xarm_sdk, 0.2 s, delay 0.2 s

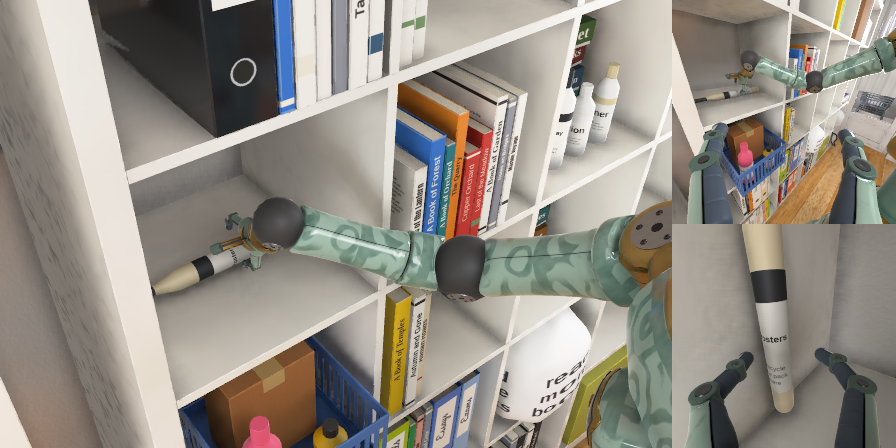R 557 -356 57, 49 -53 -69, 48 -50 72, 48, tips 0 -30 97, 0 29 97. L 361 96 149, -3 -100 -7, -100 3 1, 83, tips 0 50 96, 0 -49 97. Camera 303 435 740, 11 -78 -62, -99 -13 0
right.set_servo_cartesian([556.9, -356.2, 56.9, 133.8, 0.1, 43.2])
right.set_gripper_position(495)
right.move_thumb(0.0, -29.9, 96.6)
right.move_index(0.0, 29.4, 96.9)
left.set_servo_cartesian([361.5, 96.4, 148.8, 175.8, -85.9, -87.4])
left.set_gripper_position(850)
left.move_thumb(0.0, 49.7, 96.4)
left.move_index(0.0, -49.4, 96.7)

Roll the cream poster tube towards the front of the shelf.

right.set_servo_cartesian([551.2, -349.0, 78.8, 122.5, 0.2, 43.3])
right.set_gripper_position(502)
right.move_thumb(0.0, -30.7, 96.6)
right.move_index(0.0, 30.5, 97.0)
left.set_servo_cartesian([361.9, 96.4, 148.8, 176.6, -86.0, -88.1])
